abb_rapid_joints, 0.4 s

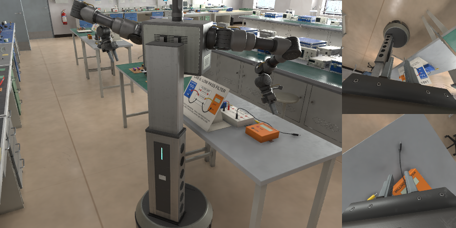R joints 79 63 -127 113 -78 -33 32, 282 -558 124, -15 -48 -87, -87 -34 34, 30. L joints 42 119 -57 122 -70 38 -4, 178 531 372, -11 -43 -90, 97 -26 1, 30. Torso joints 915. Base. Camera -1416 -629 838, 83 38 -42, 41 -91 -1
T_ROB_R: MoveAbsJ [78.7,63.3,-126.8,113.2,-78.3,-33.2,32.2], vmax, fine, tool0;
T_ROB_R: g_MoveTo 30.2;
T_ROB_L: MoveAbsJ [42.3,118.6,-57.5,122.2,-70.4,38.0,-3.7], vmax, fine, tool0;
T_ROB_L: g_MoveTo 29.6;
Set_torso [915.3];
Set_base [0.0,0.0,0.0];

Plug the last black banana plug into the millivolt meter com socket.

T_ROB_R: MoveAbsJ [72.4,69.5,-128.6,108.0,-72.7,-54.6,41.8], vmax, fine, tool0;
T_ROB_L: MoveAbsJ [42.4,118.7,-57.5,122.3,-70.3,38.0,-3.6], vmax, fine, tool0;
